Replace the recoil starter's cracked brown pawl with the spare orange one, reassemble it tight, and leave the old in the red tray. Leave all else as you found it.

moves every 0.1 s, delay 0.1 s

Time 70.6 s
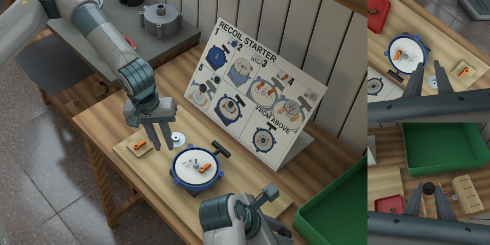C550 R561725356560577522534500406029e512686258 L489739431520598497404520518026e418655491

L454528548508544514500
L461531540505538513500
L470530531504531510500
L480523520502520507500
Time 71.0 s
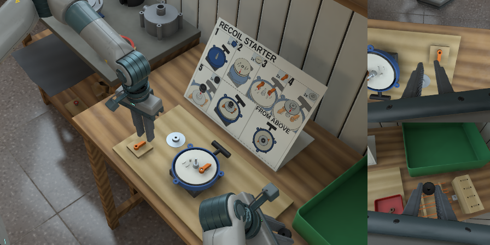C550 R561725356560577522534500406029e512686258 L475748446504600499422504562026e408660498

L488516512501512504500
L494508505501505502500
L497504502
hold
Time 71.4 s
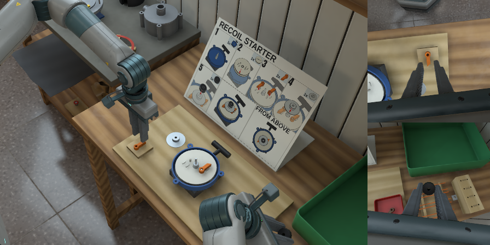C550 R561725356560577522534500406029e512686258 L472753450500600500431500572026e406664500

hold
L499499500
hold
L499500500
L499503500500501500500
L500508500500502499500
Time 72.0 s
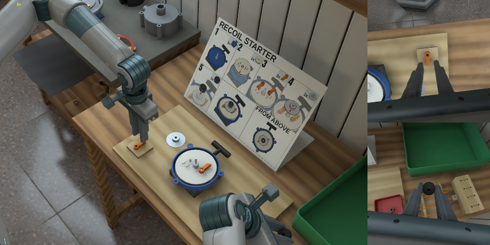C550 R561725356560577522534500406029e512686258 L471754450499600500431499573026e406664500

L500514500
L500517500500502499500
L500518500500502500500
L500514500500502500500
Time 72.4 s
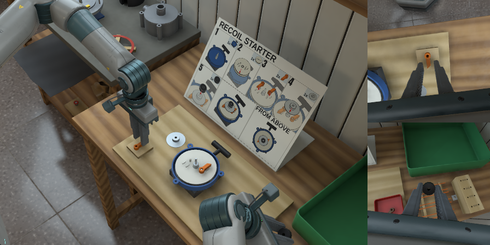C550 R561725356560577522534500406029e512686258 L472758450500600500433500574026e407667500

L499510500
L499506500
hold
hold
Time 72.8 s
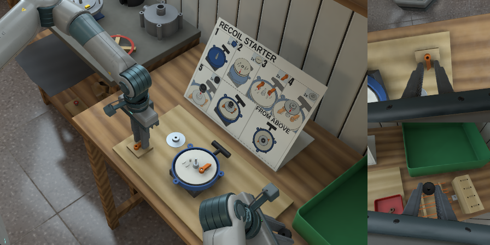C550 R561725356560577522534500406029e512686258 L472762450500600500434500575026e408669500

hold
L499499500500500500474
hold
hold
hold
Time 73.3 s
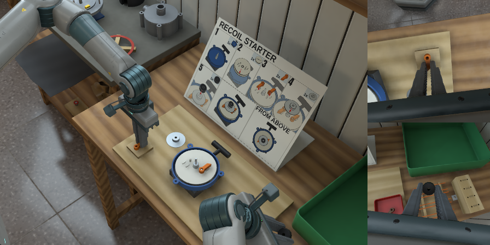C550 R561725356560577522534500406029e512686258 L472762450500600500434500575009e408669500

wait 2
L499497500
L499495500500498499500
L500489499500493499500
L501483498500485500500e501489498
L503475497500473500500e502483496
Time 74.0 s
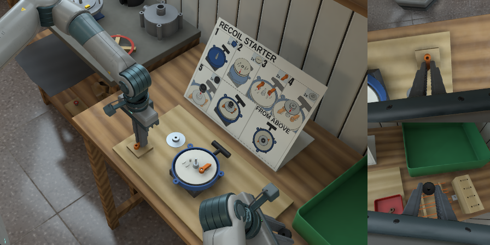C550 R562725356560577522534500406029e512686258 L472761450500600500432500573009e408669500

L505470496500462500500e504481494
L507466494500452500500e505477492
L510466491500446500500
L514468488500442500500
